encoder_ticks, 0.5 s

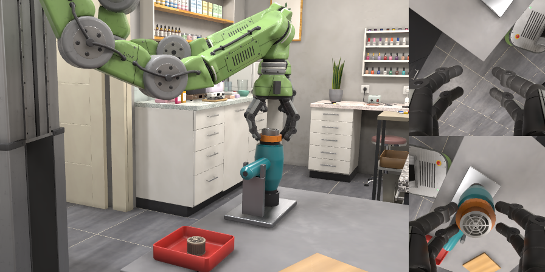R joints -32 22 33 63 107 162 126, 513 74 194, -1 0 -100, 97 22 0, 53, tips 19 -35 146, 18 34 146, -18 37 146, -18 -36 146. L joints 11 -6 86 36 114 154 118, 520 286 241, 0 0 -100, -96 -26 0, 41, tips 18 29 146, 18 -28 147, -18 -28 146, -18 28 146. Torso joints 793. Base. Camera 500 -1017 364, -14 98 -16, 99 14 1
1684,2300,2424,2759,3270,3896,3485,53,19,-35,146,18,34,146,-18,37,146,-18,-36,146,2176,1981,3021,2453,3350,3805,3395,41,18,29,146,18,-28,147,-18,-28,146,-18,28,146,793,0,0,2048

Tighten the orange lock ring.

1683,2247,2548,2658,3361,3792,2920,57,19,-37,146,18,36,147,-18,36,146,-18,-37,147,2177,1980,3021,2454,3351,3805,3395,42,19,29,146,18,-29,147,-18,-29,146,-18,29,146,793,0,0,2048
